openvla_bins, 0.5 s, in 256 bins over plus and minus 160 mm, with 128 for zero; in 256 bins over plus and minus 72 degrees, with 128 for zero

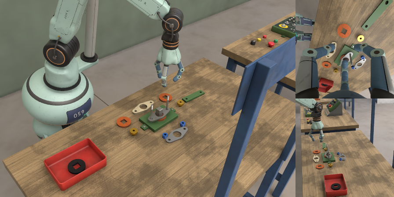R 77 -79 1190, -5 79 61, 68 48 -56, 55, tips 0 -36 146, 30 18 146, -30 18 146. Base. Camera 791, 5 -79 -61

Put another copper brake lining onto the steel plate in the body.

129 158 181 128 128 127 100 128 129 128 128 128 128 128 128 128 128 128 128
